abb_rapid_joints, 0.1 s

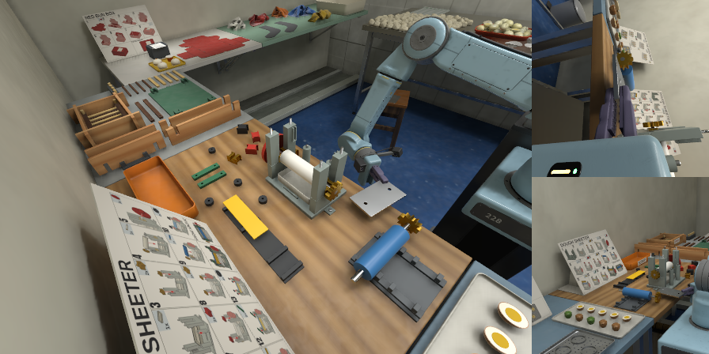R joints 93 72 25 103 -1 100 -97, 281 -291 31, 46 89 0, 0 0 100, 5. Torso joints 540. Base. Camera 816 -103 539, -41 -59 -70, -78 62 -6
MoveAbsJ [92.6,72.3,24.9,102.5,-0.7,100.0,-96.9], vmax, fine, tool0;
g_MoveTo 5.4;
Set_torso [540.0];
Set_base [0.0,0.0,0.0];

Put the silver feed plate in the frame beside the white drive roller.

MoveAbsJ [97.7,66.5,25.2,109.1,8.0,96.9,-97.5], vmax, fine, tool0;
g_MoveTo 0.0;
Set_base [0.1,0.0,0.0];
